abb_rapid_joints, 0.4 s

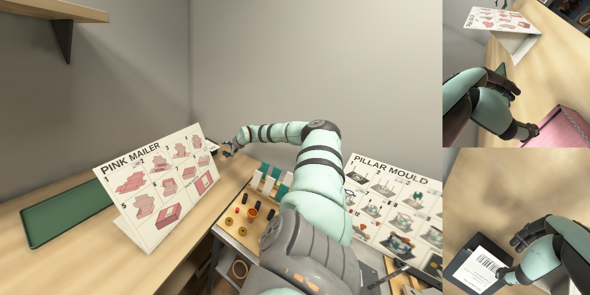R joints 23 108 -47 82 -66 32 -21, 470 -665 113, 94 -16 -30, -30 6 -95, 35, tips 13 14 105, 18 63 106, 4 61 105. L joints 73 89 -62 125 122 -53 -15, 427 196 167, 15 -1 -99, -25 97 -4, 49, tips 13 -8 104, 17 -70 105, 3 -70 105. Torso joints 240. Base. Head -54 27. Camera 116 -75 537, 46 -72 -53, -80 -59 11
T_ROB_R: MoveAbsJ [22.6,107.6,-46.5,82.4,-65.8,32.2,-20.7], vmax, fine, tool0;
T_ROB_R: g_MoveTo 35.5;
T_ROB_R: Set_thumb [12.8,13.9,104.7];
T_ROB_R: Set_index [17.9,62.7,105.5];
T_ROB_R: Set_middle [3.8,61.3,105.1];
T_ROB_L: MoveAbsJ [73.5,88.8,-61.9,124.8,121.8,-53.3,-15.1], vmax, fine, tool0;
T_ROB_L: g_MoveTo 49.2;
T_ROB_L: Set_thumb [12.8,-8.5,104.4];
T_ROB_L: Set_index [17.3,-70.4,105.3];
T_ROB_L: Set_middle [3.5,-70.2,105.2];
Set_torso [239.8];
Set_base [0.0,0.0,0.0];
Set_head [-54.1,27.5];

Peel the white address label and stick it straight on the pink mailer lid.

T_ROB_R: MoveAbsJ [22.1,105.9,-47.0,82.1,-66.9,30.5,-19.7], vmax, fine, tool0;
T_ROB_R: g_MoveTo 25.0;
T_ROB_R: Set_thumb [12.8,20.3,103.7];
T_ROB_R: Set_index [17.8,56.2,104.5];
T_ROB_R: Set_middle [3.8,58.3,104.1];
T_ROB_L: g_MoveTo 49.0;
T_ROB_L: Set_thumb [13.0,-8.2,104.4];
T_ROB_L: Set_index [17.4,-70.2,105.3];
T_ROB_L: Set_middle [3.5,-70.3,105.3];
Set_base [0.0,-0.1,0.0];
